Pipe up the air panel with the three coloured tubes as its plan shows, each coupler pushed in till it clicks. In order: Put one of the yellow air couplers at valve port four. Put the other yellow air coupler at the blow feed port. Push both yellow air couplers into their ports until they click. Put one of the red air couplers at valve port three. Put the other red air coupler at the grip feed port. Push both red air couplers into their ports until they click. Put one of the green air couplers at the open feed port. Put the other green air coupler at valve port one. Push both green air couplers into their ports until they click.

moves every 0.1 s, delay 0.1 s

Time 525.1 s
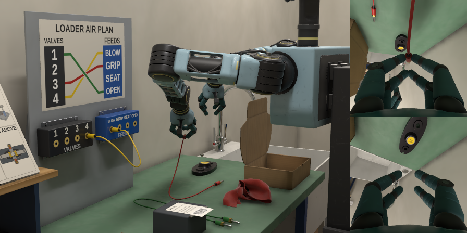C509 R533575770494582557401500490023t518481631i519519631m481519631r481481631e609518761 L506589724511571570401500516008t519511630i519488630m481494630r481504630e491522615

hold
B499503500
B495511501
B489522502
B483533503
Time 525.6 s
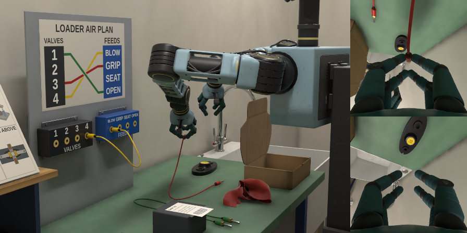C509 R533575769494582557401500489023t518481631i519519631m481519631r481481631e608518759 L506590723511571570401500516008t519512630i519488631m481494630r481504630e491522613

L500498491 B478542504
B474549505
B472554505
B471557505
B472556505
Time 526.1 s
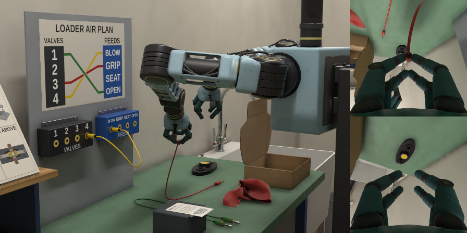C509 R526575740493582557401500488023t518481631i519519631m481519631r481481631e602518733 L500589694510571570401500514008t519512630i519488631m481494630r481504630e487522585

Li501517492 B473552505
B476546505
Li501517492 B480539504
Li501517492 B485530503
Li501517492 B491518502
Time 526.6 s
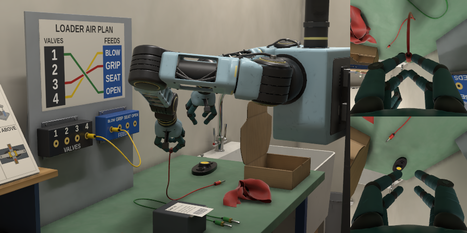C509 R519574709492582557401500486023t518481631i519519631m481519631r481481631e595518704 L494589662509570571401500512008t519512630i519488631m481494630r481504630e483522554

Li501517492 B496507501
Li501517492
Li501517492
Li501517492
Li502517492
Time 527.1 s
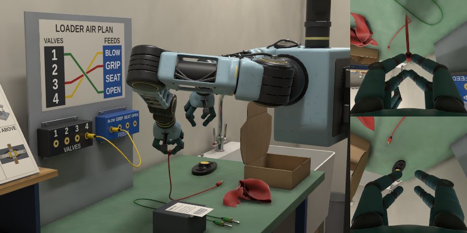C509 R518575705492582557401500486023t518481631i519519631m481519631r481481631e594518698 L493590658508571570401500512008t519512630i519488631m481494630r481504630e482522548

Li502517492
Li502517492
Li502517492
Li502517492
Li502517492
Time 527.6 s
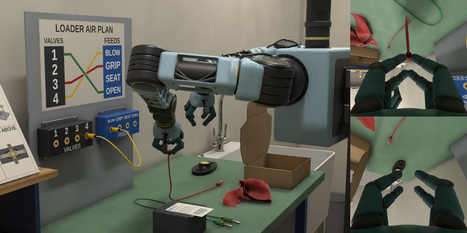C509 R518575704492582557401500486023t518481631i519519631m481519631r481481631e594518698 L493589657508571570401500512008t519512630i519488631m481494630r481504630e482522548

Li502517492
Li502517492
Li502517492
Li502517492
R502502500500501500500 Li502517492
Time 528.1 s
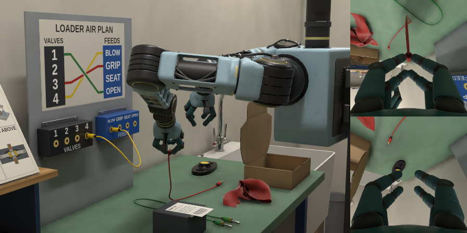C509 R518575704492582557401500486023t518481631i519519631m481519631r481481631e594518698 L493589657508571570401500512008t519512630i519488631m481494630r481504630e482522548

R506513504500504500500 L500499496500498500500i502517492
R512525508501509500500 L499499493500495500500i502517492
R518539513502515500500 L497500490500492500500i502517492
R521548516503520500500 L496500489500490500500i502517492
R522552517503523500500 L496500489500489500500i502517492e499500492
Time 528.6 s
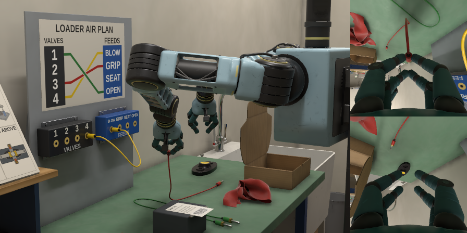C509 R522584707498581558400500497023t518481631i519519631m481519631r481481631e594521699 L492590655504571571400500506008t519512630i519488631m481494630r481504630e482521546

R522552517503524500500 L496499489500489500500i502517492e499502492
R521552517503524500500 L496499489500489500500i502517492e499504492
R521552517503524500500 L496499489500489500500i502517492e499505492
R520552517503522499500 L496499490500489500500i502517492e499506493
R517549516502519499500 L497499490500490500500i502517492e499507493
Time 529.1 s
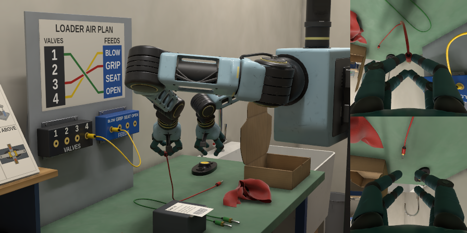C509 R531606715519579558405500531023t518481631i519519631m481519631r481481631e591532698 L490589651493571570400500490008t519512630i519488631m481494630r481504630e482522542

R514542513501513500500 L497500491500492500500i502517492e499506493
R510532510 L497500492500494500500i502517492e500502496
R506519506e497508497 Li502517492e500501498
Li502517492
Li502517492
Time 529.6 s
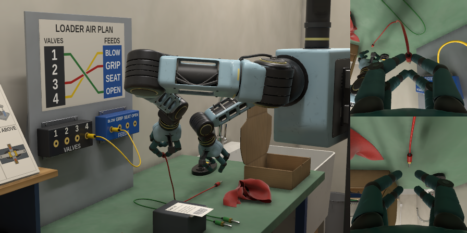C509 R536620720528578556411500545023t518481631i519519631m481519631r481481631e587541695 L488590648487571569402500481008t519512630i519488631m481494630r481504630e482524540

Li502517492
R501499499 Li502517492
L501499499i503517492
R502503501501500500500 Li503517492
R502510503503501499500 Li503517492
R503519505505501498500 Li503517491
R503527507507501497500 Li503517491
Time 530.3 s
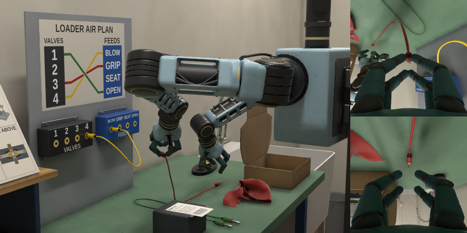C509 R536622721528577557411500545023t518481631i519519631m481519631r481481631e587541695 L488589648487571569402500481008t519512630i519488631m481494630r481504630e482524540

R503530507507501497500 Lt499491497i503517492
R504531506506501497500t500501500i500499500m500499500r500501500 Li503517492
R503527504t500505500i500495500m500495500r500505500 Li503517492
R503522503 Lt500490496i503517492
R502514501t500505500i500495500m500495500r500505500 Li503516492
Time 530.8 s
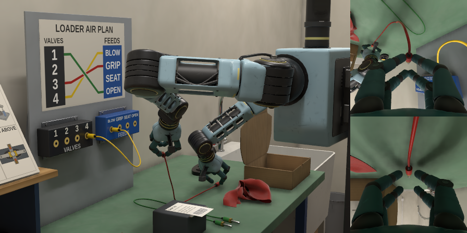C509 R537634724533571562412500547020t518482631i519518631m481518631r481482631e581549689 L488589648487571569402500481008t518512630i519489630m481494630r481504630e482524540

Rt500505500i500496500m500495500r500505500 Li503516492
Rm500495500r500505500 Li503516492
Rt501505500m500495500r500505500 L500501503500500500500i503516493
Rt501505500m500495500r500505500 Li503516493
Rt501500500i500501500m500495500r500505500 Li502516493
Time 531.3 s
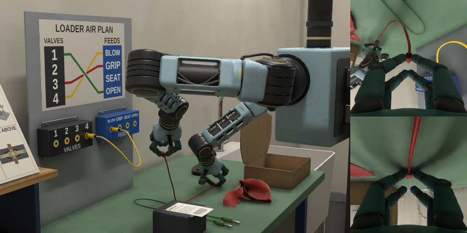C509 R537635724532570563412499547012t518488631i519515631m481510631r481489631e581551688 L488589648487571570402500481008t518512630i519489630m481494630r481504630e482524540

Rm500495500r500505500 Li502516492
Rt501507497i500491497m500492496r500507496 Li502516492
R502509500t501516493i500478491m500479488r500520488 Li502516492
Rt501524487i500466481m500469477r500531478 Li502516493
Rt501523486i500465479m500468475r500532476 Li502516493
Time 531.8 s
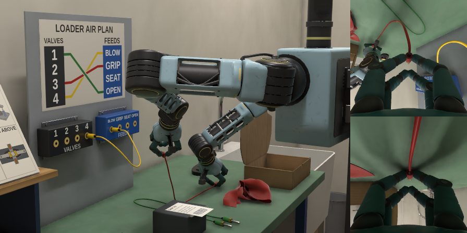C509 R537635724532571563412499547008t518491630i519515630m481505631r481494630e581551688 L488589648487570570402500481008t518512630i519489630m481494630r481504630e482524540

Rt501522487m500469476r500531477 Li502516493
R503505499 L502499500i502516492
R501489498500500499500 L507497497500498500500i502516492
R498471495500499500500e504480510 L512494492500496500500i502516492
R492452491501493500500e508468515 L517489484500493500500i502516493
R489442484501486500500e509463516 L519485475500491500500i502516493
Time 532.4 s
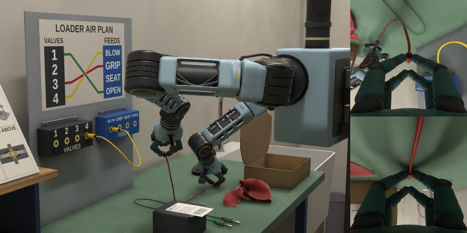C509 R536633724532571563411499546006t518492629i519514630m481504630r481495630e582549690 L489589647485571569402500479008t518512630i519489630m481494630r481504630e482524538

R484443477500480500500 L512484469500489501500t500489495i502518492m500517491r500483490
R481448474500478499500 L503485467500487500500t500486493i502521489m500520488r500479487
R477456473500477499500 L491487469500487500500t500484493i502525487m500523486r500476485
R476462473500477499500 L483489472500486500500t500482491i502528484m500526483r500473482
R475467473500476499500 L477491476500486500500t501480490i502531481m500529480r500470479
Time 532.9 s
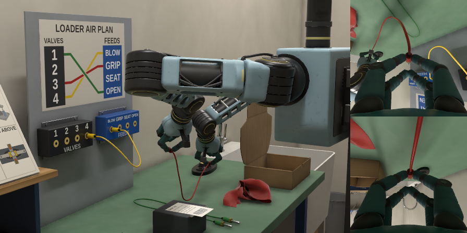C509 R529611716515571569403498522006t519492629i519514630m481504630r481495630e586535695 L492583636475570566407500464007t518511630i519489630m481494630r481504630e482524530

R475469473500476500500 L475492479500486500500t501478488i501533478m500532477r500468476
R475472472500476500500e497481499 L474493482499486500500t500481490i501530482m500528481r500471480e503500490
R475474472500476500500 L473494484499486500500t500483492i502527485m500525484r500474483e502496491
R474476472500476499500t500520489i500469482m500472480r500528480 L471495487500486501500t500489496i502518491m500517491r500482490e502496496
R473478473500476500500t500517491i501472485m500475483r500525483 L470496488500486501500t500491497i502516493m500515493r500485492
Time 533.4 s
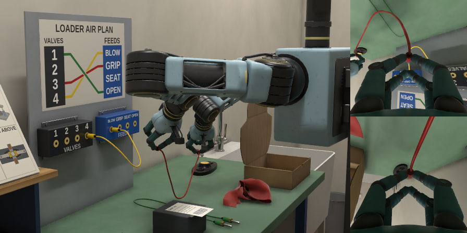C509 R518599705491571570401499488006t519492629i519514630m481504630r481495630e586528696 L482580627463571560415500447006t518511630i519489630m481494630r481504630e483523522

R472479473500476500500t500512495i501480492m500483490r500517490 L469497491500486501500t500491496i502516492
R472479473500476500500t500509497i501483494m500486493r500514493 L469496492500486500500i502516492m500515492
R471480473500476500500i501483493m500486492 L469496494500486500500i502516493
R470481473500476500500t500510495i501483493e493489495 L468496496500486500500i502516493
R468481473500476500500t500512494i501482492m500484491r500516491e492489494 L467497497500486500500i502516493
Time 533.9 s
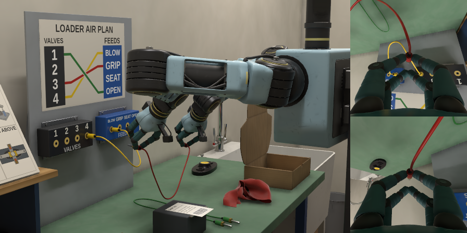C509 R505590694469571563410500456008t519491630i519514630m481505630r481494630e584523694 L468578624452571552427500431007t518512630i519489630m481493630r481504630e484522521

R466482473500476500500t500515493i501478490m500480489r500520489e492490494 L466498499500486501500t500489495i502518491m500517491r500483490
R463482473500476500500t500516492i501474487m500477486r500523486e489493492 L465498501500487501500t500487494i502521489m500520488r500479487
R460482473500476501500t500518490i501471484m500474482r500526483e488493491 L464498503500487501500t500489495i502518491m500517490r500483490
R455483473500476501500t500520488i501468481m500471479r500528480 L464498506500488500500t500487494i501521488m500520488r500480487
R451484475500477501500t500522487i501466479m500469477r500531477 L465498508500489500500t500485493i501525486m500523486r500476485
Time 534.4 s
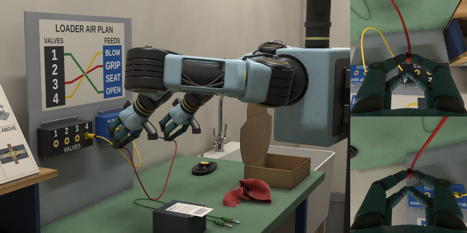C509 R489583683450571550430501428007t519491630i519514630m481505630r481495630e580519691 L453578623442571541442500419007t518512630i519489630m481494630r481504630e483522526

R449485482500481500500i501466478 L468498510500492500500t500482491i501528484m500526483r500473482
R451488489500485500500i501466478 L471498510500494501500t500480490i501530481m500529480r500471479
R459492497i501466478 L477498509t500478488i501533478m500532477r500468476
R469495502i501466478 L484499507i501533478
R482497504i501466478 L492499505i501533478
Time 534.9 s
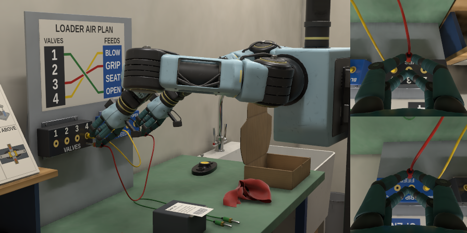C509 R469578676440571536450501413006t519492630i519514630m481505630r481495630e571519684 L439577627438571534452500412006t518511630i519489630m481494630r481504630e482522534

Ri501466478 Lt500484492i501526485m500524484r500475483
Ri501466478 L501498501t500490496i501517491m500516491r500483490
Rt500516492i502473486m500476485r500524485 Lt501491497i501516493m500514493r500485492
R502500500500500501500t500510496i502482492m500484491r500515492 Li501516493
Rt500509496i502483493m500486492r500514493 Li501516492
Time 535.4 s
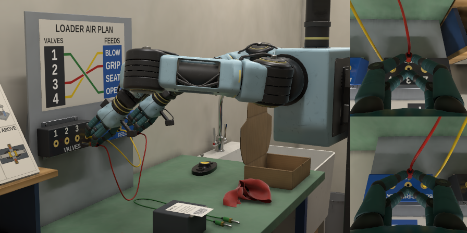C509 R464577677439571535451501413006t519492630i519514630m481505630r481495630e568521682 L437577628438571534452500412007t518512630i519489630m481494630r481504630e482522535

Ri502483493 Li501516492m500515492
Ri502483492 Li501516493
Ri502483492 Li501516493
Ri502483492 Li501516493
R503499501i502483492 L502499501i501516492
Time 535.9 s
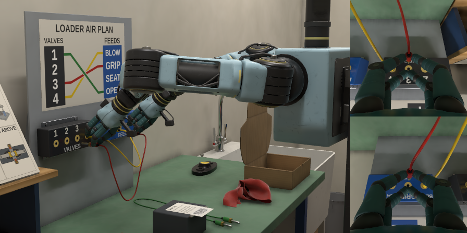C509 R464577677438570535451500413007t519491630i519514630m481505630r481494630e569521682 L437577628438571534452500412007t519512630i519489630m481493630r481504630e482522535

R503499502i502483492 Li501516492
Ri502483492 Li501516492
R502499501i502483492 Li501516493
Ri502483492 Li502516493
Ri502483492 Li502516493
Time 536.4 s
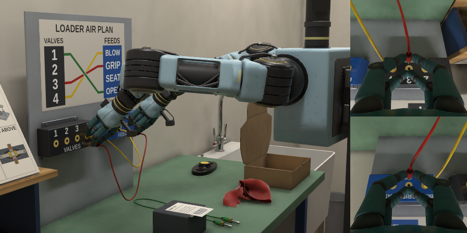C509 R464577677438570535451500413007t519491630i519514630m481505630r481494630e569521683 L437577629438571534452500412007t519512630i519489630m481493630r481504630e482522536

Ri502483492 Li502516492
R501498500i503484493m500486493r500514493 L501498500i502515493r500485492
R500496501500499500500i503484493r500513493 L500496500t499491496i502515493m500514493r500486492
R499494502i503484493 L499494501i502515493
R499493502i503485493m500487493 L498493501i502514493
R499493502500499500500t499509496i503485493 L498493501i502514493
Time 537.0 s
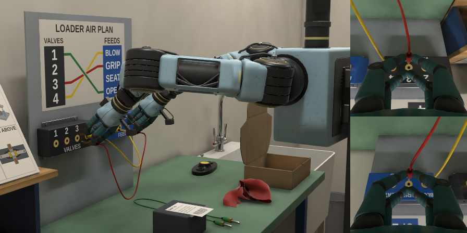C509 R463576678438571534452501412007t519491630i519514630m481505630r481494630e569520683 L436576629438571534452500412007t518512630i519489630m481493630r481504630e482522536

R499493502500498500500i503485493 L498493501i502514494r500486493
R498494503i503485494r500512494 L497494502t501492497i502514494
R497496503i503485494 L496496502i502514494
R496498503i503485494 L496497503i502514494m500513494
R497499502i503485494 L497499502i502514494
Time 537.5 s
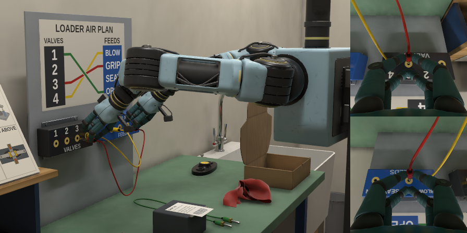C509 R462574679438571533453501411007t518491630i519515630m481505630r481494630e569520682 L434574630438571534452500412007t519512630i519488630m481493630r481504630e482522536

R497499502i503485494 L498499502i502514494
R498499502i503485494 L498499502i502514494
R499499502i503485494 L498499501i502514494
R499499502i503485494 L498499501i502514494
R499499502i503485494 L498499502i502514494
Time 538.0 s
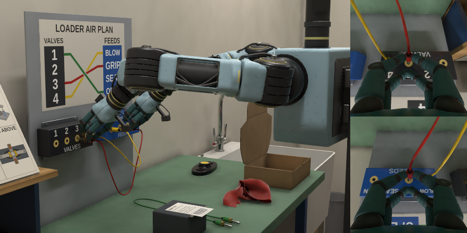C509 R460574680438571533453501411007t518491630i519515630m481505630r481494630e568521681 L433574631438571534452500412007t519512630i519488630m481493630r481504630e482522538

R498499502i503485494 L498499502i502514494
R497499502i503485494 L497499502i502514494
R497499502i502485494 L497499502i502514494
R497499502i502485494 L497499502i502514494
R497499502i502485494 L497499502i502514494
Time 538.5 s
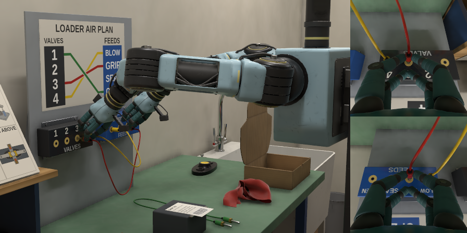C509 R459574681438571533453501412008t518491630i519515630m481505630r481494630e567521680 L431574632438571534452500412007t519512630i519488630m481493630r481504630e482522539

R497499502i502485494 L497499502i502514494
Ri502485494 Lt499490496i502517492m500516492r500484491
Ri502485494 Lt499488494i502520490m500519489r500480488
Rt501511496i502482492m500484492r500515492 Lt499485493i502523488m500522487r500477486
Rt500513494i502478490m500481489r500518489 L498500501t500484492i502526485m500525484r500475483
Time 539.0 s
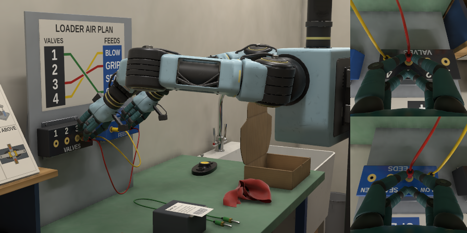C509 R458574681438571533454501411007t518491630i519515630m481505630r481494630e566522679 L431574632438571534452500412007t518511630i519488630m481494630r481504630e482522540

Rt500515493i502475488m500478487r500521487 Lt500482491i502529483m500527482r500472481
Rt500517491i502472485m500476484r500524485 L500500500i502530482m500529481r500471480
Ri502473485 Li502530482
Ri502473485 Li502530482
R501500500i502473486 Li502530482m500528481
Ri502473486 Li502530482
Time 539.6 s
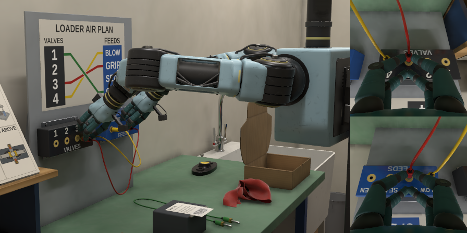C509 R458574681438571533454500411006t519492630i519514630m481505630r481495630e566522679 L431574632438571534452500412006t518511630i519489630m481494630r481504630e482522540

Ri502473486 Li502530482
R500500501t500519489i502469482m500472481r500527481 L499499501i502530482
R497500503t500517491i502472485m500475484r500524484 L497499502i502530482
R495501504t500514493i502476487m500479487r500521487 L494500503i502530482
R493501505t500516492i502473485m500476485r500523485 L492500504i502530482
R492502505t499518491i502470483m500473482r500526483 L492501505i502530482
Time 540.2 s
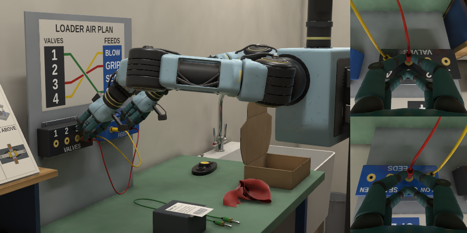C509 R457573681438571533454501411006t519492630i519514630m481505630r481495630e565522679 L430574632438571534452500412006t518511630i519489630m481494630r481504630e482522540

R493502504t499519490i502469482m500472481r500527482 L494501504i502530482
R494501504i502469482 L494501504i502530482
Ri502469482 Li502530482
Ri502469482 Li502530482
Ri502469482 Li502530482
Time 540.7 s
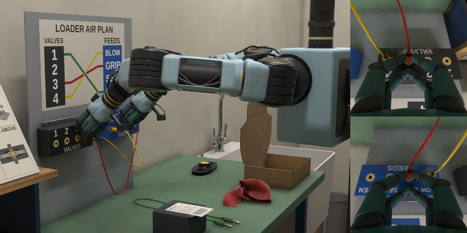C509 R456574682438571533453501411006t518492630i519514630m481505630r481495630e564523677 L429574633438571534452500412006t518511630i519489630m481494630r481504630e482523542

Ri502469482 Li502530482
Ri502469482 Li502530482
Ri502469482 Li502530482
Ri502469482 Li501530482
Ri502469482 Li501530482
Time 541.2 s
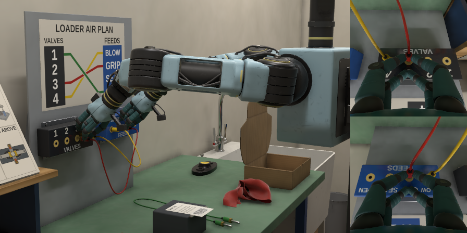C509 R456574682438571533453501411006t518492630i519514630m481505630r481495630e564523677 L429574633438571534452500412006t518511630i519489630m481494630r481504630e482523542

Rt500518490i502470483m500473482r500526483 Li501528483m500527482r500473481
Rt500509496i501485494m500486493r500513493 L494501503t500491496i501515493m500514493r500486492
R495501503t500499500i500501500m500501500r500499500 L495501503t500501500i500499500m500499500r500501500
R496501502t500498500i500502500m500502500r500498500 L496500502t500502500i500498500m500498500r500502500
R497501501t500496500i500504500m500504500r500496500 L497500501t500504500i500496500m500496500r500504500
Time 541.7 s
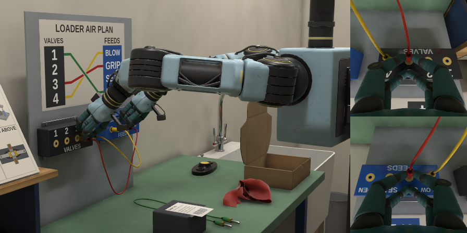C509 R456574682437571533454501411009t518490630i519516631m481506630r481494630e564523678 L430574633438571534452500412009t518512630i519487630m481493630r481505630e482523542

R499501501t500494500i500506500m500510501r500490501 L498500500t500504500i500496500m500496500r500504500
R500500500t500493500m500513501r500487501 L499500500i500497500r500504501
R503500499501500503500t500495501i500501500m500514502r500486502 L502500498502500503500t500499500i500500499m500496501r500505501
R507500497504501507500i500497500m500513502r500486503 L507500496504500508500i500501500m500495502
R510501496506501512500m500509502r500489503 L510501495507500512500r500505502
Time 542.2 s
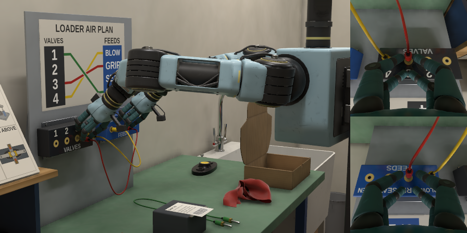C509 R456574682436569534453500411022t518482631i519521631m481517630r481484629e565523679 L429574632437569535452500412015t518516630i519484630m481490629r481508629e482523540

R513501494507501514500t501501500i500500501m500503501r500492502 L513501493508500514500t500502501i500499501m500497501r500504501
R515501492507501515500t501505500i500496500m500496500r500503500 L515501493509500515500t500498501i500503501m500503501r500497501
R515502492507501516500i500495500m500494499r500506499 L516501493509501515500
R511502494506501513500t500505500m500494499r500507499 L513502495507501512500t500496500i500504500m500505500
Rt500505500i500495500m500495500r500506500 Lt500496500i500505500m500506500r500495500
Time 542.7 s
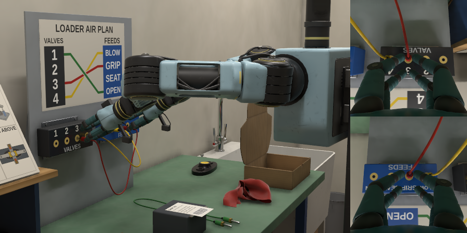C509 R461574679425552541452500412013t519486631i519515631m481519631r481480631e570523684 L434574630425551542452500412011t518513631i519486631m481489631r481508631e481526534

Rt500505500i500495500m500495500r500505500 L503501499502500504500t500496500i500505500m500506500
Rt500505500i500495500m500496500r500505500 Lt500496500i500505500
R500499500t500505500i500495500m500495500r500505500 L500499501t500496500i500505500m500505499r500496499
R498499502t499500500i500501500m500495500r500505500 L497499502t500495500i500501500m500507499r500493499
R494499504t500499500m500495500r500505500e495500495 L493499505t500497499i500505498m500507497r500493497
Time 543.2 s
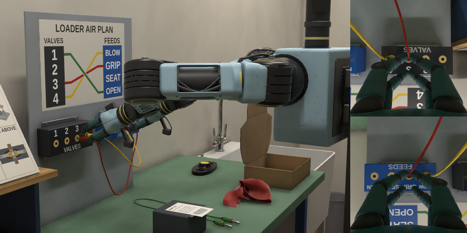C509 R461575679423547543451500413003t519492632i519511632m481512631r481488631e571525685 L435575630423546543451500413002t518509631i519491632m481493632r481506632e482528532

R490500506i500500499m500495500r500505500e493500493 L489499507t500494497i500511495m500512494r500488494
R487501508m500495500r500505500 L485501509t500494497m500513494r500488494
R485503509m500495500r500505500 L482502509t500493497i500512495m500514494r500487494
R483503510m500495500r500505500 L479503511t500492497i500513495m500515493r500486493
R480503512t499502499i500499500m500498499r500503499 L478504511t500491496i500515494m500516492r500485492
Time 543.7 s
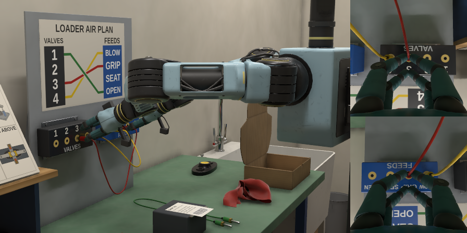C509 R459574680423548543452500413005t519490631i519512631m481507632r481493632e569525683 L432574631423547543451500413001t518509631i519491631m481494632r481506632e481528535

R480503512t499506498i500493498m500492496r500508496 L479503511t500490496i500516493m500517491r500483492e499499511
R482503511t499507497i500492497m500491495r500509495 L481503510t500489496i500517493m500518491r500482491e501498509
R484503509 L480503510
hold
R484504509
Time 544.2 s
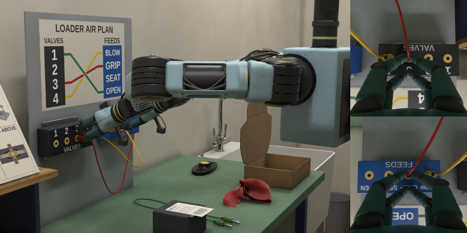C509 R456574682423548542452500412005t520490631i519511630m481506631r481494631e566527680 L430574632423547543451500413001t519509630i519491631m481495632r481505632e481528538

hold
hold
hold
hold
Rt499506498m500493496 Li500517493
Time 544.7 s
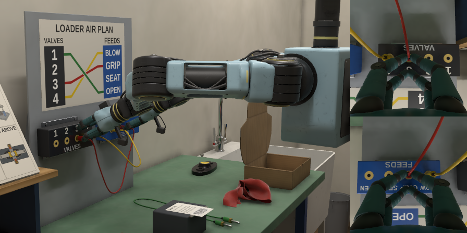C509 R456574682423548542452500412005t520490630i519511630m481506631r481494631e566527679 L430574632423548543451500413001t519509631i519491631m481495632r481505632e481528539

R487503508t500503499i500497499m500496498r500504498 L484503508t500491496i500514494m500515492r500486492
R490503506t500499500i500501500m500501500r500499500 L487502506t500499499i500503498m500503497r500498497
R493502505t500498500i500503500m500502500r500497500 L491502505t499508501i500493500m500490499r500510499
R496501503t499496500i500504500m500504500r500496500 L494501503t499510501i500489501m500486499r500513499
R499501502t499492500i500508500m500513500r500487500 L498500501t499511502i500488502m500488500
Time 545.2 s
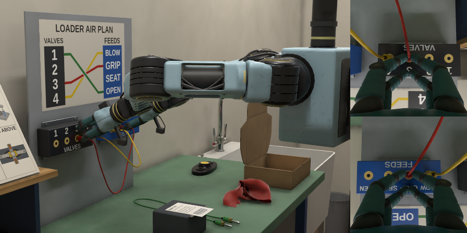C509 R456574682423548542452500412011t520487631i519514630m481507630r481493630e566527680 L430574633423547543451500413006t519512630i519490630m481491631r481510631e481528538

R503498499t499491500i500510501m500516501r500484501 L504499498t499507501i500491501
R512491495t499495500i500505501m500518501r500483501 L509494495t500502500i500497500m500492501r500507501
R523483489500500501500t499499501i500499501m500515502r500485502 L515489493t500499500m500494501r500505501
R537474481501500502500m500506501r500494501e520481517 L522483488i500501500m500498501r500502501
R547470475502499504500t500501500m500498500r500502500e523479518 L528480485501500502500i500501500r500500501
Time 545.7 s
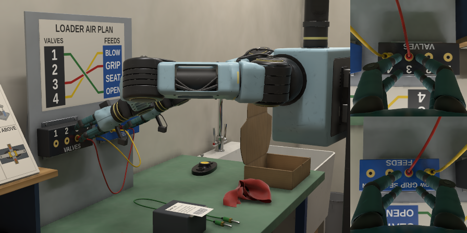C509 R459572680423547543452500412025t518480631i519521631m481524631r481476631e569524684 L431573632423546543451500413024t518520631i519480631m481480631r481520631e481527535

R545474474503493504500m500495500r500505500 L531480483m500501500r500499500
R537483476504486505500m500495500r500505500 L531481484501501503500
R529493479505481504500 L528484488501503503500
R524500480506479504500 L524488491501506503500
R522504480506478504500 L522492495501508503500
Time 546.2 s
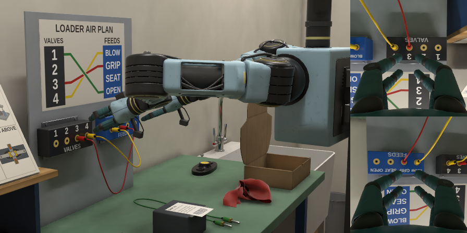C509 R474564670414540533465502406022t519481631i519519631m481520631r481481631e581518692 L443565626422543545450500414023t518519631i519480631m481481631r481519631e482525527

R520506481506477504500 L521495497501510504500e504498485
R520507481507477504500e525505513 L521497499500512505500
R519508482507476504500 L519499501500512505500
R518508482507476503500 L519500502500513505500
R517511483507476503500 L517503503500513504500
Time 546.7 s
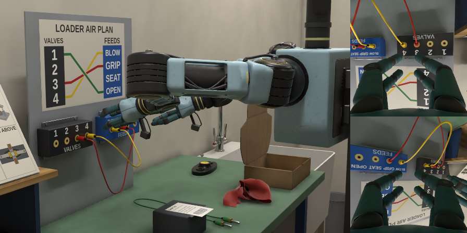C509 R481566662406533507496510401022t519481631i519519631m481519631r481481631e591521698 L451564625427538557437497422023t518519631i519481631m481481631r481519631e484524520

R516511484508477503500 L517503503500513504500
R516511485508477502500 L516503503500513505500
R516511485509477502500 L516503503500513505500
R516511485509477502500 L516503503500512505500
R516511485509477501500 L516503503500513505500
